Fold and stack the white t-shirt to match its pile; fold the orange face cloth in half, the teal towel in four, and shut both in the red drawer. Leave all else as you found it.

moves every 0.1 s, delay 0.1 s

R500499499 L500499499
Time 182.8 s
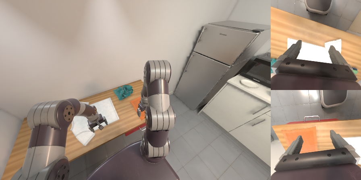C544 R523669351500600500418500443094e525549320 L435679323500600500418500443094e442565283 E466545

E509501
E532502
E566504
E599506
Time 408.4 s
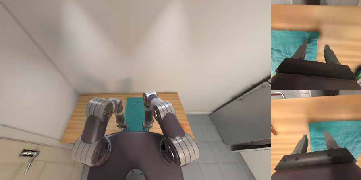C551 R534752320500600500403500477057e531626332 L473752319500600500402500520058e472625316 E500552

R504496514500482499500 L497495514500517500500e497497512
R503496515500482499500 L496495514500517500503e497497512
R503495514500483500500e503497501 L496496515500518500500e497497512
R503495514500483500500e504497500 L497496515500518500500e497498512
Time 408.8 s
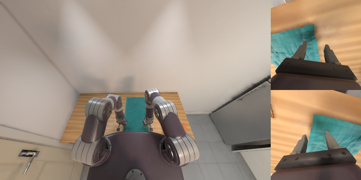C551 R536749327500600500412500453060e534622334 L471749325500600500410500544061e470622321 E500552

R504495515500483500500e503497499 L497496515500517500500e497497512
R504496514500483500500e504498499 L497496514500517500500e497497512
R504496515500483501500 L497496515500517501500
R504496514500483500500 L496496515501517501500
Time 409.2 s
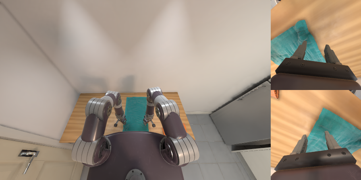C551 R537747334500600500429500430060e537620334 L470747332500600499427501568061e469620325 E500552

R504495515500483500500 L496495515501517500500
R503495514500483500500 L497495514500517500500
R503495514500482500500 L497496515500517500500
R503496515500483500503 L497496515500517500500
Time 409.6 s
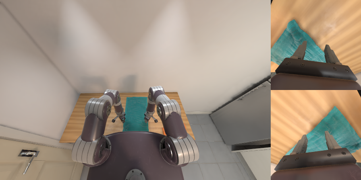C551 R539746340500600500446500416060e540619335 L468745338500600500444500583061e467619329 E500552

R503496515500483500500 L496496515500517500500
R503496514500483500500 L496496515500517500503
R504495514501483500500 L497496515500517500500
R504495514500483500500 L497495514500517499500
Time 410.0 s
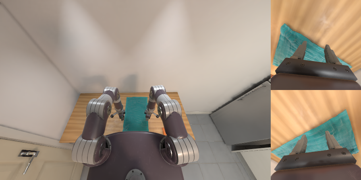C551 R540744346500600500470500405063e541618336 L467744345499600500467500594064e466618332 E500552

R504496514500483500500e502500501 L496495514500518499500e495500501
R503496514500483500500 L496496515501517500500
R503496512500486500500 L497496512501514500500
R502497508500489500500 L498497508500511500500
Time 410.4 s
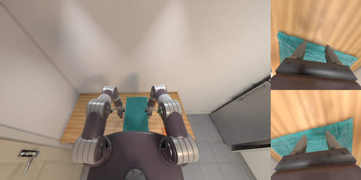C551 R542743353500600499496499400063e543617337 L465743351500600500493500600064e464618333 E500552

R501498505 L499498505500506500500
hold
hold
hold
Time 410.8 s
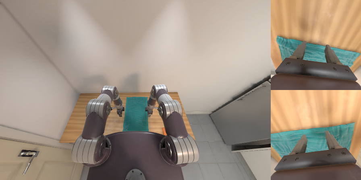C551 R542742354500600500501500400063e543617337 L464742353500600500498500600064e463618333 E500552

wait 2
R500498499
L500498499
hold
Re500500503 Le501500501
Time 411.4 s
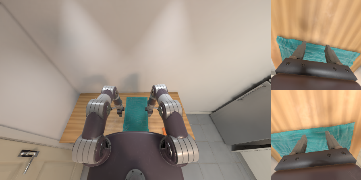C551 R542742354500600500501500400063e543617337 L464742353500600500498500600064e463618333 E500552

Re500499504 Le501500501
hold
hold
hold
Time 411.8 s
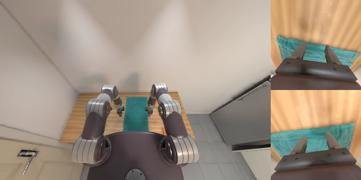C551 R542741354500600500501500400063e543616338 L464741353500600500498500600064e464616333 E500552

hold
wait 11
R499503502 L503503502
R498508506 L507508506
R497513510500501500500 L512513510500501500500
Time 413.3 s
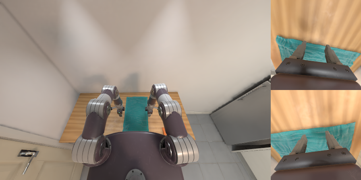C551 R541743356500600500501500400063e543618338 L466742355500600500498500600064e465619333 E500552

R497516513500501500497 L514516511500502500497
R497517514500501500500 L515517512
R497517514501501500500 L515517512
R496517513 L515517513501501499500
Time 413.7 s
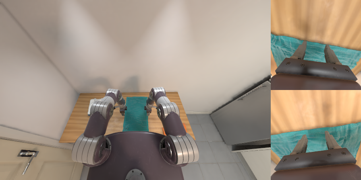C551 R540750362500600499499499400060e543627337 L472750360499600499500501600061e468629332 E500552

R496517513501501500500 L515517513
R497514511 L512514510501501500500
R498510508 L509510507501501500500
R499505505 L505504504
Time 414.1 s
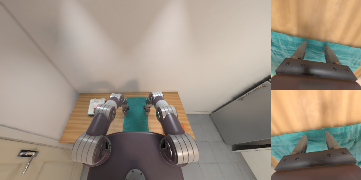C551 R538757367500600500498500400060e542637334 L477757365500600500502500600061e471638330 E500552

R499501501
L500499499
hold
hold
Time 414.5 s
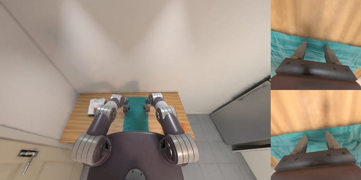C551 R538757367500600500498500400060e542638334 L477757365500600500502500600061e471639330 E500552

hold
R500503499500500501500 L500503499
R500506499 L499506499
R500508499 L499508499
R500507500 L499507499
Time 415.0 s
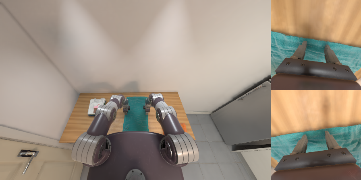C551 R538759367500600500498500400060e543641333 L477759365500600500502500600061e471642329 E500552

R500504500 L500504499
hold
L500499499500500500497
hold
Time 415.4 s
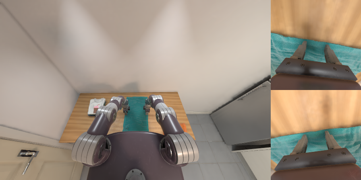C551 R538760368500600500498500400060e543643333 L477760365500600500502500600060e471644329 E500552

hold
L500499498
hold
hold
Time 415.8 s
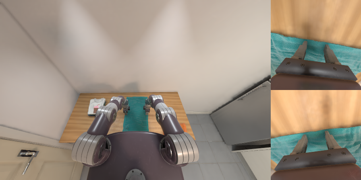C551 R538760368500600500498500400060e543643333 L477760365500600500502500600058e471644329 E500552

hold
R500500498 L500500499500500500503
R500501498 L500501499
R500502499 L500502499500500500497
R500502499 L500502499
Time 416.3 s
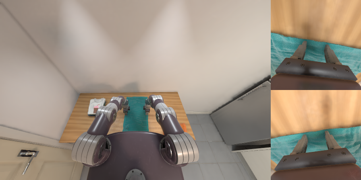C551 R538761368500600500498500400060e543643333 L477761365500600500502500600061e471645328 E500552

R500502499
L500502499
hold
hold
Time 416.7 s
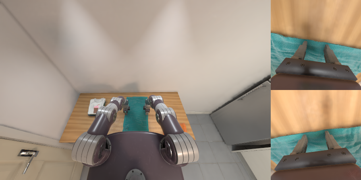C551 R538761368500600500498500400060e543644333 L477761366500600500502500600058e471645329 E500552

R500502499500500500494 L500502498500500500496
hold
hold
hold
R500502498500500500495 L499502498500500500495
